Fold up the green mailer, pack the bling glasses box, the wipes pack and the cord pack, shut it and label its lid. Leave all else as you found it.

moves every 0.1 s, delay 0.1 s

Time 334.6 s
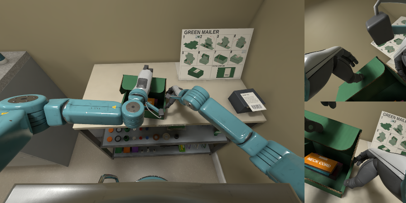C554 R518634343457590506520503598065t517506624i521585625m504586625e585600265 L495602348509574567491567427040t515482625i521427626m504427625e415575291 E500554

Rm500501500 L501506510482500503500t500513499i500494500m500494500
L501507510481500503500t500509500i500498500m500498500
Rt498502500i500502500 L500507510481500502500t500511499i500494500m500494500
L500508510481500502500
L501508510481500502500t500507500i500495500m501495500e508486509
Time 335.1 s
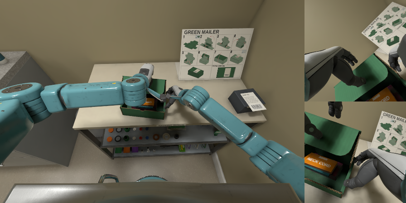C554 R518634343457590506520503598065t517506624i521585625m504587625e585600265 L495606351505592538488539408061t515495624i521419626m504419625e417569295 E500554

L501508509481500503500t500504500i500497500m501497500
Rt498501500 L500508509482500503500t500502500m500498500
L500509507482500502500t500499500
L500509505486500501500t500493501
L500508503492500501500i500503500m500503500
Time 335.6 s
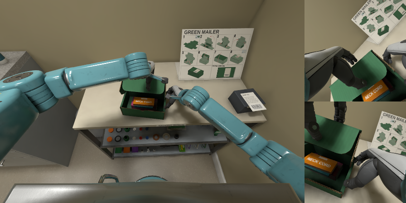C554 R518634343457590506520502598066t517505624i521585625m504587625e585600265 L496609353501600507487507401066t515497624i521417626m504416625e423564299 E500554

L499506500501500500500t500493501
L499504497509500499500t500499500i500504500m500505500
L498503495513500498500t500497500i500501500m500501500
L498504494514500498500t501494500i500502500m500501500
L498511488516500498500t501491499i500505499m500503499e489514490
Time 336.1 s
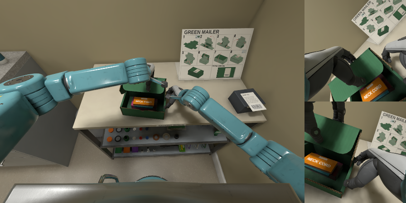C554 R518634343457590506520502598066t517505624i521585625m504587625e585600265 L496610352503598519487520403055t515490624i521420626m504420625e420567297 E500554

L497517483518499498500t500491499i500506499m500504499e489519487
L497520481519500497500t500491499i500507499m500506499e490523485
L497520481519500497500t500491499i500508499
L497520482519500497500t501491499i500508499m500506499
L498518484518500497500t501491499i500508499m500506499
